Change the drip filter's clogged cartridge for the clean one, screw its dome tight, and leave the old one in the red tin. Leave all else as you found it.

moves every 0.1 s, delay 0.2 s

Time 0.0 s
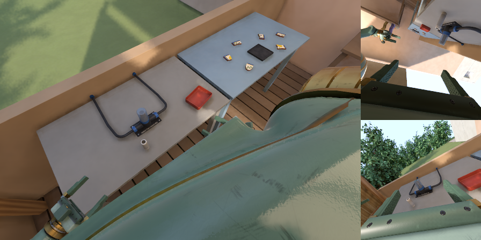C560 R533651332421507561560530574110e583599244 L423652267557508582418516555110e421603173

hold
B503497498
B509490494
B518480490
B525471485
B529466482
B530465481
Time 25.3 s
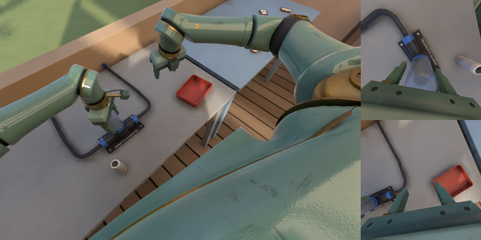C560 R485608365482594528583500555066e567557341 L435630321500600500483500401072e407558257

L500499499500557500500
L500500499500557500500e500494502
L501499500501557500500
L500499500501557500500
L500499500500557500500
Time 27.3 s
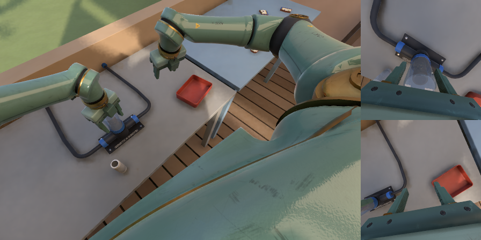C560 R485608365482594528583500555066e567557341 L435630321500600499532500595055e408545261

L500498500499442501490
L500498500499443500490
L500498500499443500500
L500498500499443500500
L500498500498443500500
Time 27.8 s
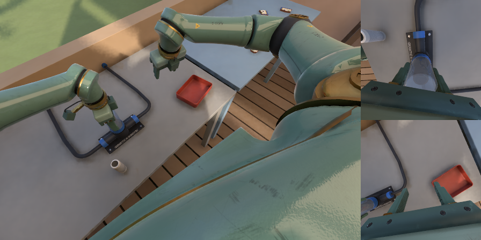C560 R485608365482594528583500555066e567557341 L435630321501600501436500577054e407549259

L501497500498442500500
L501497500498443500500
L501497500498443499500e500510497
L501497500498443499500
L501497500498443499500
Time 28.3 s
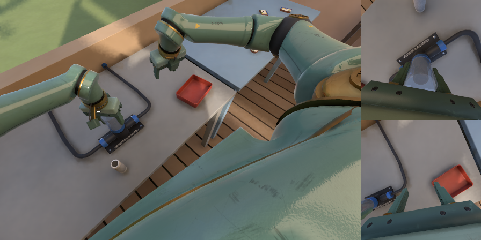C560 R485608365482594528583500555066e567557341 L435629321500600501401500483054e406553258

L501496500499443499500
L501496500499442498500
L501496500499443498500
L501496500499443498500
L501496500500443498500
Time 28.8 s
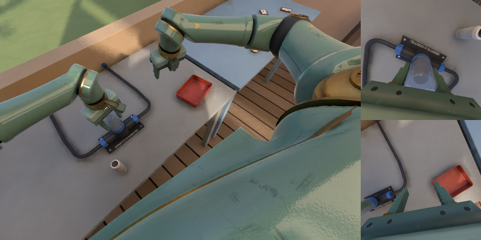C560 R485608365482594528583500555066e567557341 L435629321498600501466500406054e407557256

L501495500500443498500
L501495501500443498500
L501495501500443498500
L501495501500447498500
L501495501501466498500
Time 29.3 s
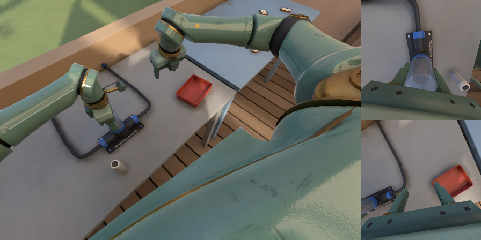C560 R485608365482594528583500555066e567557341 L435629320498600500564501423054e408563255

hold
L501495501501498499500
hold
hold
L501495501501485499500
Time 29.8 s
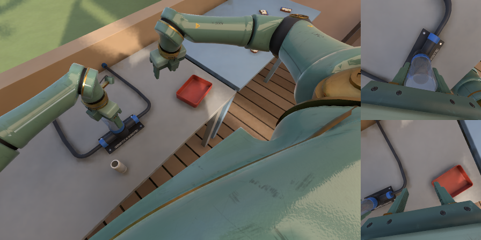C560 R485608365482594528583500555066e567557341 L435629320498600499589501455054e409564255

L501495501501472499500
L501495501501479499500
L501498500501492499500
hold
hold
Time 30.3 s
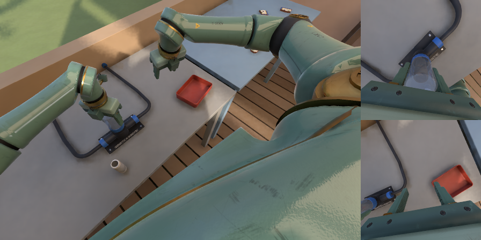C560 R485608365482594528583500555066e567557341 L435628321499600500598501481054e408566254

L500492499
R499499499 L500483499
R494499494500498500500 L500470500
R488499487500496500500 L500459500
R479499477500492500500 L500453499
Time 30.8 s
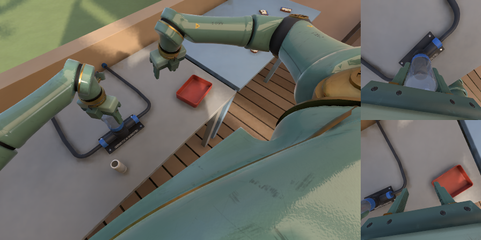C560 R484608365482594528583500555066e566557341 L435623321500600500598501481054e407562254

R471499468499489500500 L497453498
R465500462499487500500 L484464491501502502500
R462501460500487500500e466500503 L469477482503503503500
R460503459500486500500e463497502 L458490475505504504500e467498468
R461503459500486500500e462498500 L453499473505504505500
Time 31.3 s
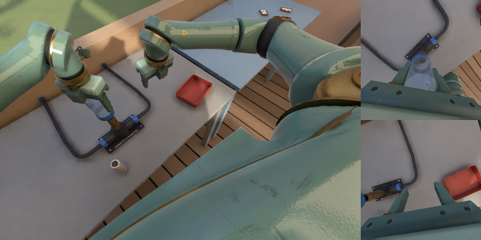C560 R470608350477595523572500569066e553558342 L430602318498600502598503479054e397551251

R462505459500486500500e461497498 L452504472505503506500
R462506460500486501500e460498496 L452503473505503506500
R464506462500487501500e463503493 L452503473505504505500
R468506466500489501500e465502491 L452503472505504505500
R476505474500491501500e474496493 L452503472505504506500
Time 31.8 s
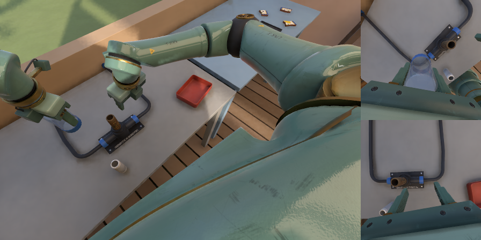C560 R450611329472594517553500585066e532558341 L406602304489599512596514474054e382552229

R484504482500494501500e484496496 L453503473505503506500
R492502491500497501500 L456503474504503506500
L460502477504503506500
L469501482503502504500
L480501488502501503500
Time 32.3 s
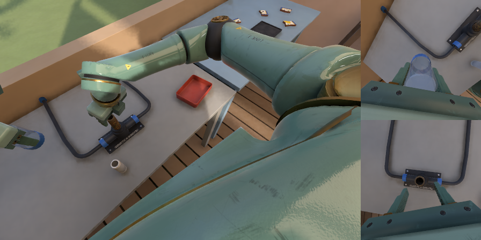C560 R440614319469594514542500591066e524557338 L381604290480596522592526469054e376552206

L490500494501501502500
hold
hold
hold
hold
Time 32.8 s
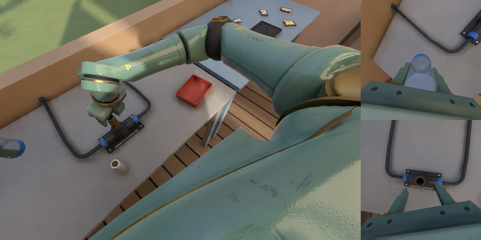C560 R440614319469594514542500591066e524557338 L374605286477594525590530468054e375551201

hold
hold
L501499499
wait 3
R498504501
R496511502500500500496
R493519503
R490524504500500500495
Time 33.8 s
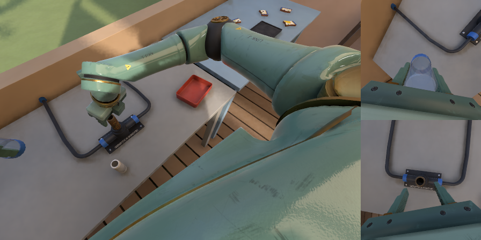C560 R439615319469594514542500591065e523558338 L374604285477594525590530468054e375551201

R490527504
R491526504
R494521503
R496514502e496504496
R498507501
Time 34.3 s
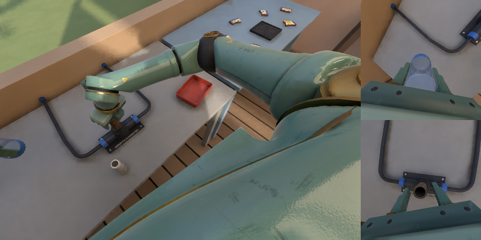C560 R435628321470594514542500591057e520565333 L374604285477594525590530468054e375551201

R499502501501500501497
R500500500501500500497
R501499500500500500460
R500499499500500500460
R501499500500500500471
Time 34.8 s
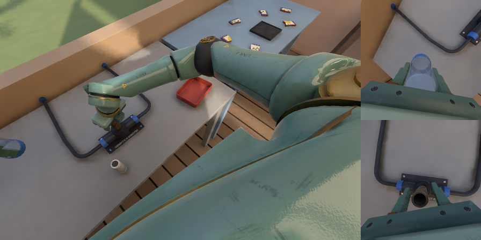C560 R434631322469594515543500591039e519565333 L374605286477594525590530468054e375551201

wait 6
R501499500
hold
hold
R501491500
R502481500
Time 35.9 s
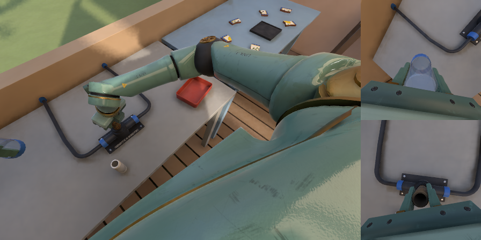C560 R434631322469594514542500591029e519565333 L374605286477594525590530468054e375551201

R506470503500501500500
R512466508500503500500
R526477518499508499500
R539494527499511498500
R547503531499513499500
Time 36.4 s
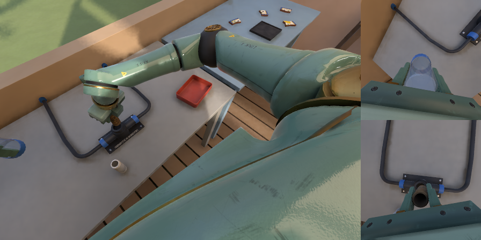C560 R437619325469594515545500589029e525558338 L374605286477594525590530468054e375551201

R548505532499514499500
R548506531499514499500
R547506531499513499500
R547506532500513499500 L500499500
R547506532500513499500
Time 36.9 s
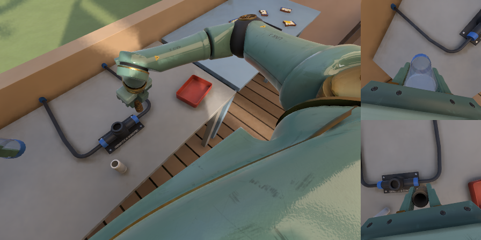C560 R462621341475595520565501576029e548558343 L374605286477594525590530468054e375551201

R547506532500514499500
R547505531500514499500
R547505531501513500500
R547505531501513500500
R547506531501513500500
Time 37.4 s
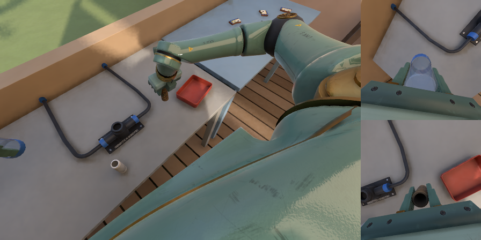C560 R486624358482595525582500557029e569556340 L374605286477594525590530468054e375551201

R546505532501514500500
R544505530502513500500
R539506526502512501500
R529507519501510501500
R518508512501507500500
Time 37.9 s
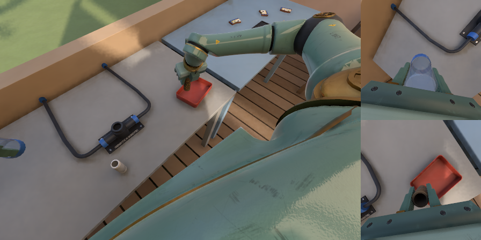C560 R510627375488594531593500536029e583554335 L374605286477594525590530468054e375551201

hold
R502501501
R500500499500501500500
hold
hold
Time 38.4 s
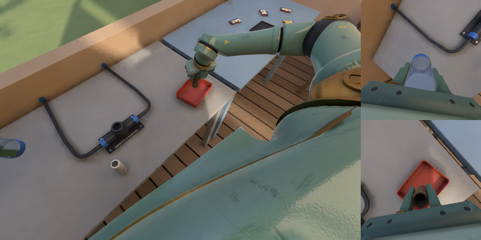C560 R517630379491594533596500528029e585554335 L374605286477594525590530468054e375551201

R500499500
hold
R500502501
R500506503
R500513504
R500520503e493506502
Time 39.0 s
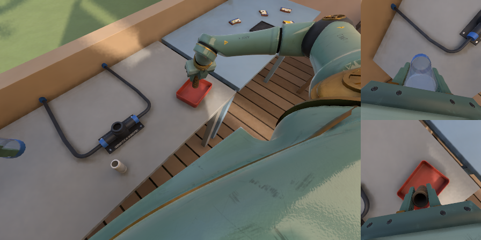C560 R517631380491594533596500528029e584555335 L374604286477594525590530468054e375551201

R499523501
R500519500
R501515499
R500511499
R500507500
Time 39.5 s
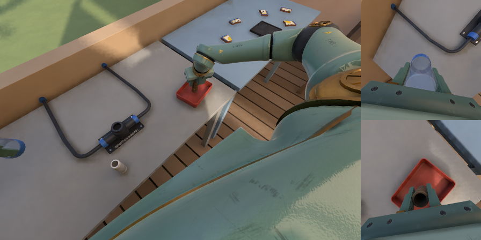C560 R517641381491594533596500528029e581558335 L374604286477594525590530468054e375551201

hold
hold
hold
R501501500500499500526
hold
hold
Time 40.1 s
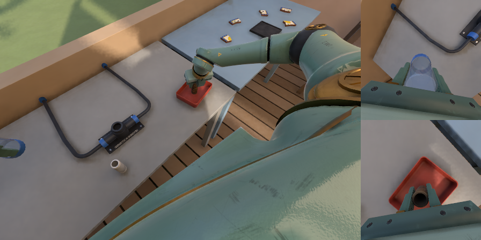C560 R516643381491594533596500528031e581559335 L374604286477594525590530468054e375551201

hold
R500495499
R500488499
R500477500
R500465500
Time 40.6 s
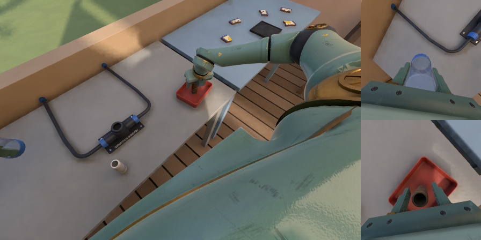C560 R517641381490594533596500528055e581558335 L374604286477594525590530468054e375551201

R498457497
R496455493499498500500
R488465482499494499500
R478481468498490499500
R471493458498487499503
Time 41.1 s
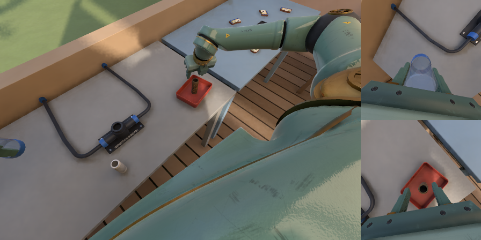C560 R514621377489594532595500532055e585551335 L374604286477594525590530468054e375551201

R469499455498485498500
R469501454498485498500e481504508
R469501454498485499500e479504508
R469501454498485500500e477505508
R469502453498485500500e473509507
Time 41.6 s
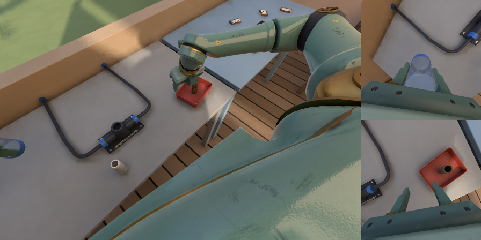C560 R498620354484595526583499555058e578552338 L374604286477594525590530468054e375551201

R468501454499485500503
R469500455499485500500
R469501454499485500500
R469501454499485500500
R469501454499485501500
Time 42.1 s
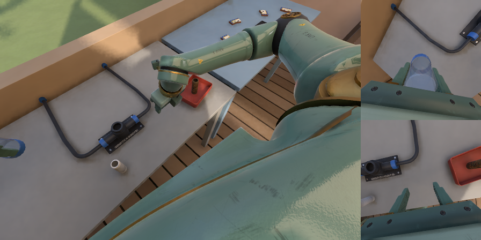C560 R482621330479596519565500576061e561557342 L374604286477594525590530468054e375551201

R469501454500485501500
R469501454500485501503
R469500454500486501500e453500496
R469500455500486502500e452495494
R469500455500485502500e451492491
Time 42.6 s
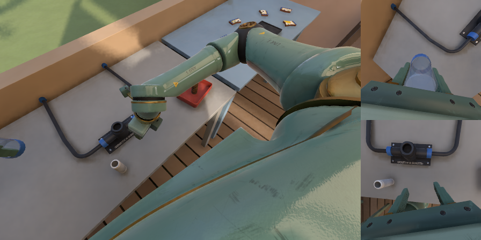C560 R465621305473596512543500590064e538561341 L374604286477594525590530468054e375551201

R471502456500485502500e453493488
R473503459500486502500
R479505468501488502500
R487510480500491501500e481499490
R494509490500494501500e490496496
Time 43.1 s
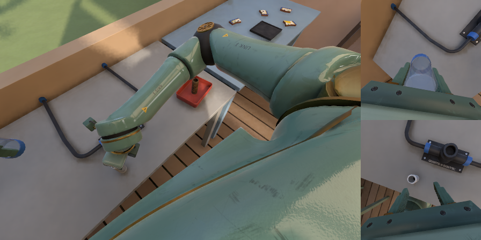C560 R450623284468595506518500598064e515559334 L374604286477594525590530468054e375551201

Re497497499
R501501500
hold
hold
hold
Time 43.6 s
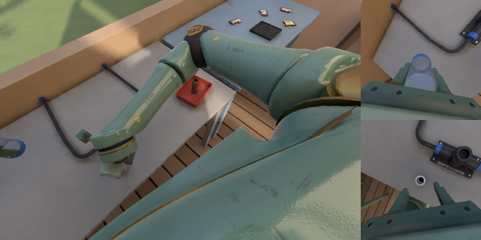C560 R449626281467594504513500599064e513559333 L374605286477594525590530468054e375551201

R497505501
R494511501
R491519501
R489525502500500500493
R489527501
R491526501
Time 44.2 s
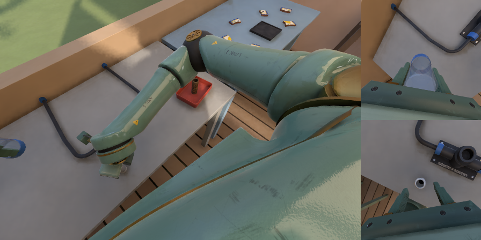C560 R445632282467594504513500599064e511563330 L374605286477594525590530468054e375551201

R493522501
R495515501
R498507500
R500502500500500501497
R500500500500500501497
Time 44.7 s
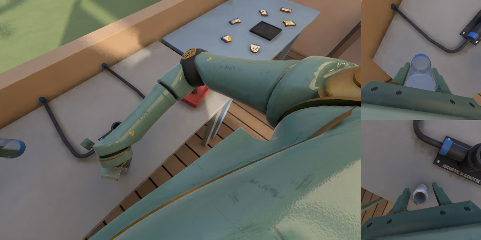C560 R441643283468595504513500599057e511569326 L374605286477594525590530468054e375551201

R500499500500500500460
R500499499500500500460
R500499499500500500471
hold
hold
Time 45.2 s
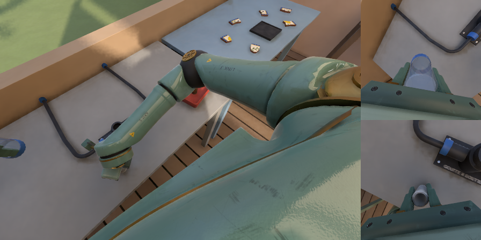C560 R441644283467594504513500599029e511570326 L374605286477594525590530468054e375551201

hold
R500491500
R501481501
R501468504500501500500
R501460509500502500500
R502461523500506499500
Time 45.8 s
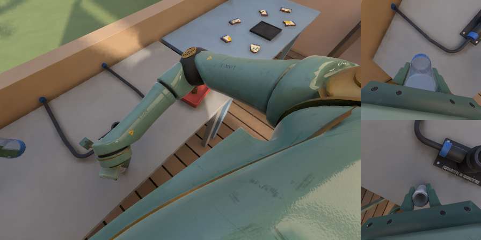C560 R441638283467594504513500599029e511565329 L374605286477594525590530468054e375551201

R503468538500509499500
R503477549500511500500
R503485554500512500500 L501499500
R504490554500512500500
R504492550501511500500
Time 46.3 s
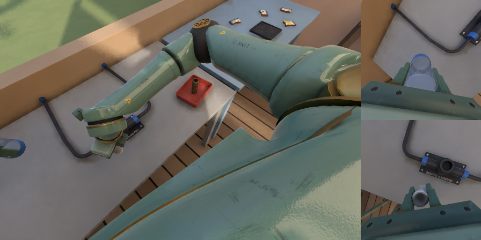C560 R442622301468594509527500596029e519555337 L374605286477594525590530468054e375551201

R503498537501509500500
R502503523500506500500
R501504510500503500500
hold
hold
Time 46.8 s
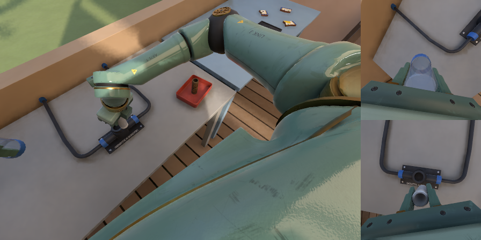C560 R444620320470594513542500591029e526554340 L374605286477594525590530468054e375551201

hold
hold
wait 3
R493501500
R486503501
R478505502
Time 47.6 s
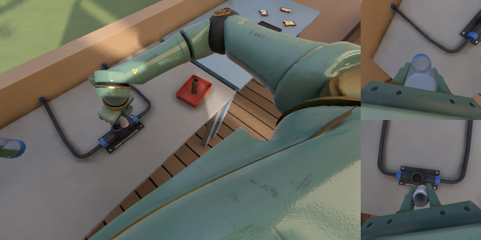C560 R443621321470594514542500591029e525554340 L374604286477594525590530468054e375551201

R476506502
R482510502
R492513501501500501500
R498513500
R500512500
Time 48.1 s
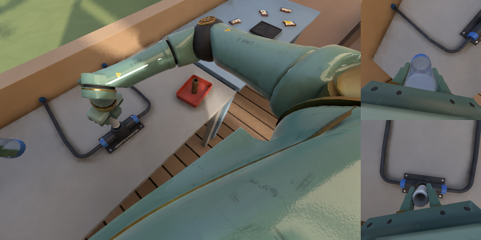C560 R434626322470595514542500591029e517557335 L374605286477594525590530468054e375551201

R501511499
R500510499
R500507500
hold
hold
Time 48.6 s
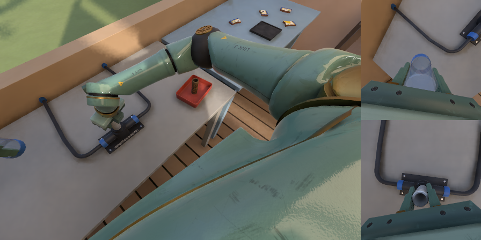C560 R433631322470594514542500591029e517560334 L374605286477594525590530468054e375551201

R500500499500500500526
hold
hold
hold
R502496499 L504499502500500499500
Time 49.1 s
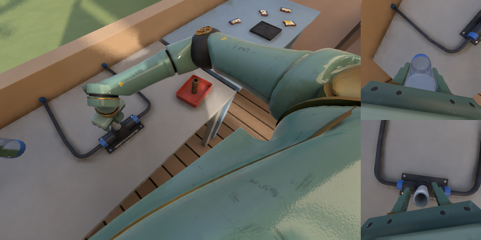C560 R433631322470594514542500591055e517560334 L374605286477594525590530468054e375551201

R504489499 L510499505499500499500
R507478497 L520498511498501498500
R511467496 L531497517496502498500
R515461497500501500500 L539496521495502497500
R520459502499503500500e515472513 L544496524494502496500
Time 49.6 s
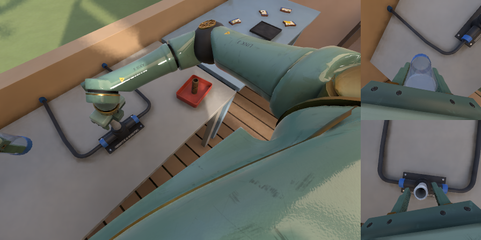C560 R436623320470594514542500591055e519555337 L382604290480596522590526466054e376552208

R527467513499506499503 L546496526494502496500
R534481527499510499500 L547495526494502496500
R538491536499513499500 L548495526494503496500
R539495539500513499500 L547496526494503496500
R539496539500513499503 L547496526495502496500
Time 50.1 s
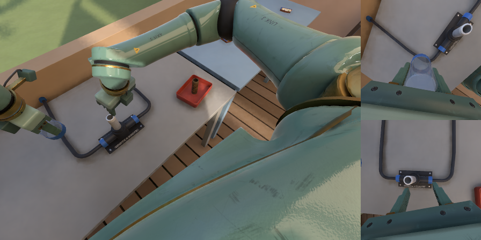C560 R451609330472594517554501584058e534546344 L405602304488599512590516460054e383551231

R539496539500514499500 L547496525495502495500
R539496540500514499500 L545498524495502495500
R538496540500514500500 L542501523495502496500
R537496537500513500503 L533505518496502497500
R535497535501512500500 L521510511
